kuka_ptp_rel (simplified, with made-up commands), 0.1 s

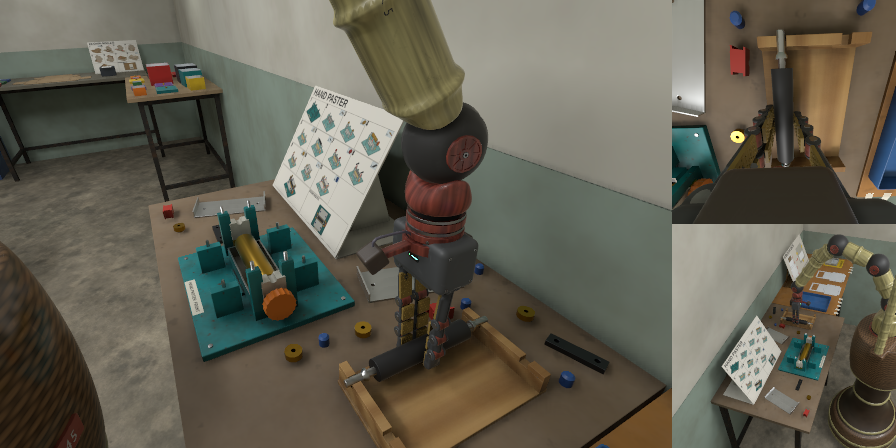R joints -10 33 33 84 0 29 -13, 613 106 41, 0 0 -100, 40 -92 0, 28. Torso joints 268. Base. Camera 484 -253 433, 5 87 -49, 100 -7 -3

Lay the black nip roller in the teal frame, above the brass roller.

PTP_REL {A1 -0.02, A2 -0.95, A3 -0.25, A4 0.49, A5 -0.04, A6 0.77, A7 -0.16}
GRIP(19.2)
